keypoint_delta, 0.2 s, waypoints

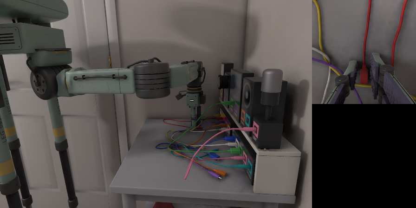R 163 328 849, 2 100 -1, 44 0 90, 20. Base. Camera 350, -1 26 97, 100 4 0

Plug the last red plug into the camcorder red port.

R493503504513500494513499494 B500500500
